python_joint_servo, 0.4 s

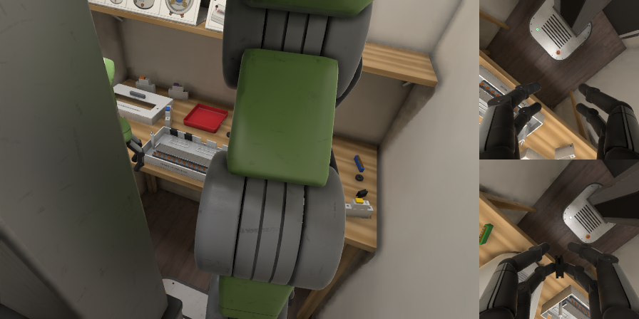R joints -14 -52 42 122 120 146 -3, 239 -159 909, 0 -3 -100, -73 68 -2, 25, tips 19 -21 146, 18 20 147, -18 12 145, -18 -12 145. L joints -5 -61 36 134 127 139 86, 190 194 918, 1 0 -100, -71 71 -1, 58, tips 18 37 146, 18 -37 147, -18 -37 146, -18 37 147. Torso joints 769. Base. Camera -195 -234 1442, 70 20 -68, 35 -93 8
right.servo_j([-0.236, -0.915, 0.727, 2.133, 2.092, 2.552, -0.048])
right.gripper.move(0.025)
right.move_thumb(0.019, -0.021, 0.146)
right.move_index(0.018, 0.020, 0.147)
right.move_middle(-0.018, 0.012, 0.145)
right.move_ring(-0.018, -0.012, 0.145)
left.servo_j([-0.079, -1.068, 0.622, 2.341, 2.210, 2.426, 1.504])
left.gripper.move(0.058)
left.move_thumb(0.018, 0.037, 0.146)
left.move_index(0.018, -0.037, 0.147)
left.move_middle(-0.018, -0.037, 0.146)
left.move_ring(-0.018, 0.037, 0.147)
torso.move(0.769)
base.move(0.000, 0.000, 0.000)

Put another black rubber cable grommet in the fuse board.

right.servo_j([-0.252, -0.918, 0.724, 2.143, 2.091, 2.554, -0.033])
right.gripper.move(0.026)
right.move_middle(-0.018, -0.004, 0.137)
right.move_ring(-0.018, 0.006, 0.137)
left.servo_j([-0.060, -1.074, 0.615, 2.349, 2.221, 2.414, 1.493])
left.move_thumb(0.018, 0.037, 0.147)
base.move(0.001, -0.002, 0.000)
